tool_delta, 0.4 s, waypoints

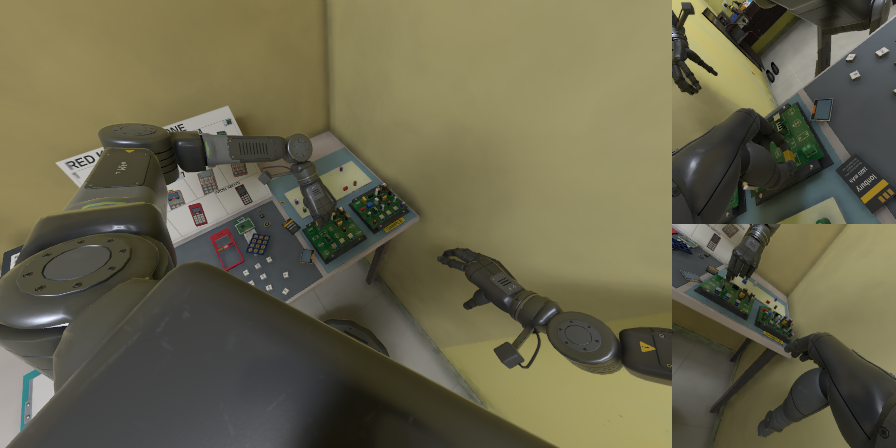R 278 519 167, -12 95 27, -37 -30 88, 96, tips 15 -12 123, 21 106 124, 4 106 125, -13 107 122, -28 104 102. L -58 576 370, 1 100 0, -56 0 83, 4, tips 15 -34 124, 16 -61 125, 7 -45 63, -10 -43 56, -22 -42 51. Base. Head 26 57. Camera 1424, 0 85 53, 100 0 0

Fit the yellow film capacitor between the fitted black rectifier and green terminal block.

R500500500 L500500504500501500496t502490497i501510496m500500500r500500500l500500500 B500500500
